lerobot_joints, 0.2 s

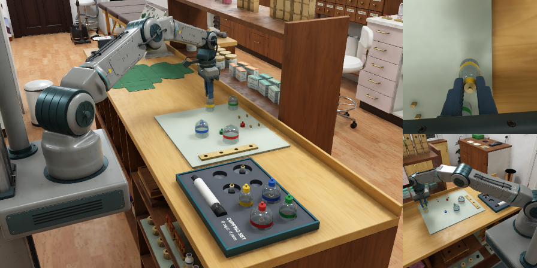R joints -44 68 -16 43 14 68 33, 628 436 80, 6 0 -100, 0 100 0, 17. Torso joints 574. Base. Camera 34 -975 649, 33 84 -44, 93 -37 -2
{"j1.pos": -43.6, "j2.pos": 67.6, "j3.pos": -15.6, "j4.pos": 43.4, "j5.pos": 13.6, "j6.pos": 67.5, "j7.pos": 32.6, "grip.pos": 15, "t1.pos": 574.1, "forward.pos": 0.0, "left.pos": 0.0, "turn_left.pos": 0.0}

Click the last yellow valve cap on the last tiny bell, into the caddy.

{"j1.pos": -43.4, "j2.pos": 64.1, "j3.pos": -15.6, "j4.pos": 44.6, "j5.pos": 13.1, "j6.pos": 69.9, "j7.pos": 32.3, "grip.pos": 0, "t1.pos": 574.1, "forward.pos": 0.0, "left.pos": 0.0, "turn_left.pos": 0.0}
